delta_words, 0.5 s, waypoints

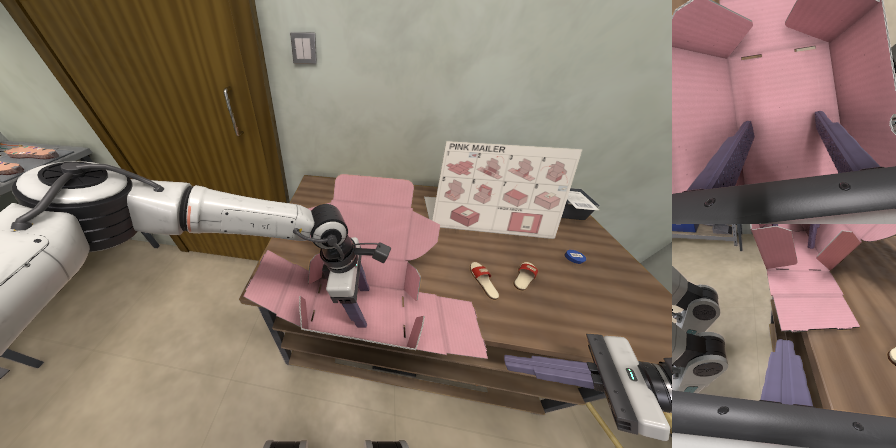R 357 514 140, -75 57 33, 40 0 91, 0. L 64 509 266, 31 95 -5, -17 0 -99, 82. Base. Head 0 43. Camera 1206, 0 68 73, 100 0 0

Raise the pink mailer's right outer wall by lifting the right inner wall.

R left 40 up 1 away 26 tipaway 0 L left 2 down 16 near 1 tipaway 0 open 1 B500500500
